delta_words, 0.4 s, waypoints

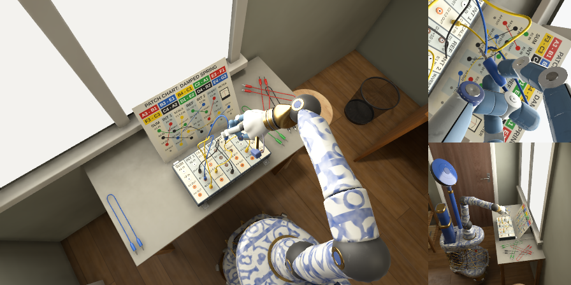R 46 721 319, -71 70 6, -54 -59 60, 17, tips 0 28 102, 10 1 144, -10 -5 143. Base. Camera 995, 1 93 37, 100 -1 0

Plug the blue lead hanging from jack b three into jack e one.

R right 7 down 87 away 56 tipaway 21 ccw 15 tipleft 2 open 4t500500499i475496484m522500488 B500499500
